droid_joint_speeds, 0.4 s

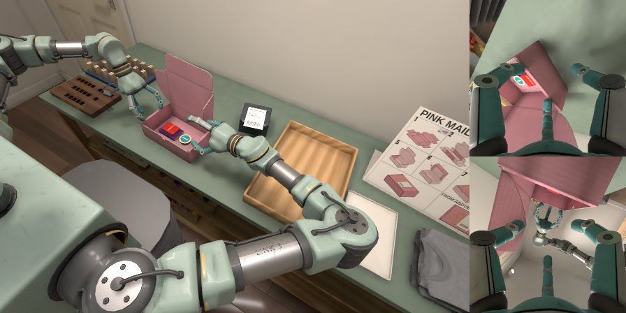R joints 89 50 -104 116 -27 17 16, 467 -21 151, 15 95 -28, -97 19 15, 84, tips 0 -50 146, 44 25 147, -43 25 147. L joints 95 57 -98 97 -90 84 96, 488 246 77, -4 -44 -90, 7 89 -44, 84, tips 0 50 147, 43 -25 146, -43 -25 146. Torso joints 270. Base. Camera 75 -343 680, 54 25 -80, 50 -86 7

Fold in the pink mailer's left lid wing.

[0.19, 0.05, -0.21, 0.10, 0.04, -0.11, 0.20, 0.40, 0.000, 0.000, 0.000, 0.000, 0.000, 0.000, 0.000, 0.000, 0.000, 0.09, 0.02, 0.02, 0.00, 0.02, 0.10, -0.04, 0.37, 0.000, 0.000, 0.000, 0.000, 0.000, 0.000, 0.000, 0.000, 0.000, 0.000, 0.000, 0.000, 0.000]
